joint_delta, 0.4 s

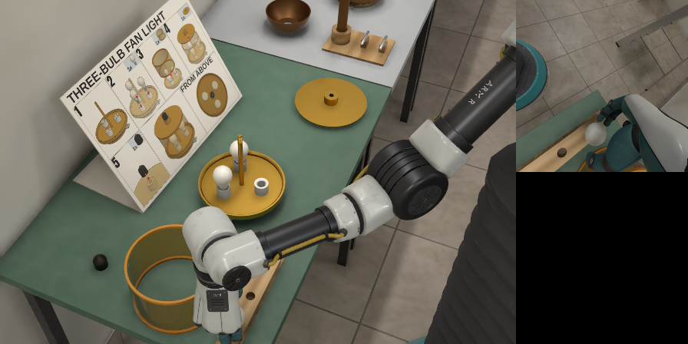R joints 41 -2 50 7 -89 -63, 535 -211 85, -24 -41 -88, 36 81 -47, 50, tips 15 13 125, 23 78 125, 6 79 125, -10 40 66, -21 39 60. Torso joints 439. Base. Camera 731 347 1115, -27 -61 -75, -91 41 -1

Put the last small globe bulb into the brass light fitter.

R509500453501539495486t500506500i500492500m500492500r500499499l499500500 B500500500
